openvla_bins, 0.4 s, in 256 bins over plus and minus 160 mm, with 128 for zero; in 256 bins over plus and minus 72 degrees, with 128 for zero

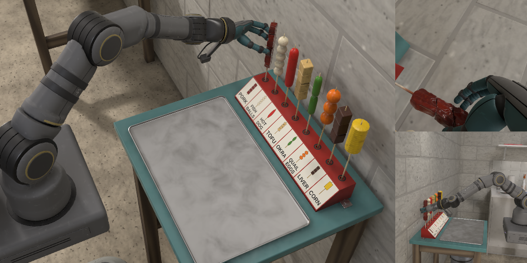R 181 -225 1383, 86 49 13, 33 -74 59, 37, tips 12 14 105, 21 64 106, 5 64 105. Base. Camera 1099, 0 -64 -77

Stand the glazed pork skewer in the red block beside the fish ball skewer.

108 122 126 128 128 128 117 128 128 128 128 128 128 128 128 128 128 128 128
